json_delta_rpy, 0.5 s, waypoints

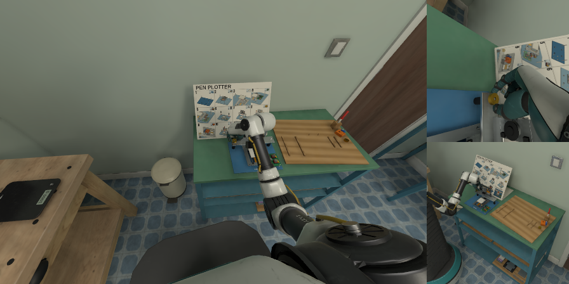R 540 -265 79, 20 -16 -97, 65 76 1, 5, tips 6 34 124, 23 63 126, 6 45 74, -10 41 66, -21 40 60. Base. Head -15 48. Camera 83 -24 655, 62 -17 -76, -26 -97 1

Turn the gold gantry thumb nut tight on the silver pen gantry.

{"arm": {"position": {"x": -0.8, "y": -0.1, "z": 0.1}, "rotation": {"roll": -0.1, "pitch": 0.0, "yaw": 0.0}, "grip": 0.09, "thumb": {"thumb_x": 11.1, "thumb_y": -5.2, "thumb_z": 0.0}, "index": {"index_x": -7.7, "index_y": 2.7, "index_z": -0.2}, "middle": {"middle_x": 0.0, "middle_y": 0.0, "middle_z": -0.1}, "little": {"little_x": 0.2, "little_y": 0.0, "little_z": 0.1}}}
